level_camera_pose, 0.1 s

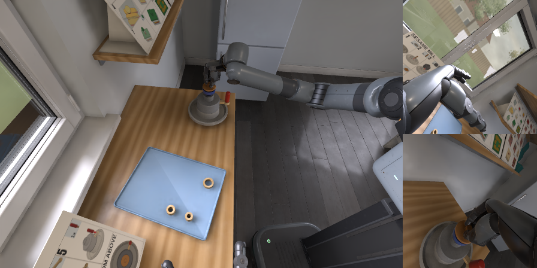R 44 582 729, -13 99 -2, -43 -4 90, 8, tips 17 35 123, 25 61 124, 6 58 124, -14 43 56. L 11 380 39, -24 -4 97, 97 1 24, 96, tips 17 13 122, 29 -106 124, 6 -107 125, -18 -107 121. Camera 1653, 1 79 61, 100 -1 0
R511646432487599498457496590008t500500500i500500500m500500500r500500500 L503595260476496597597501524096t500500500i500500500m500500500r500500500

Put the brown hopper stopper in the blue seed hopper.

R511647432487599498457497590000t502515495i499492498m500493497r500499501
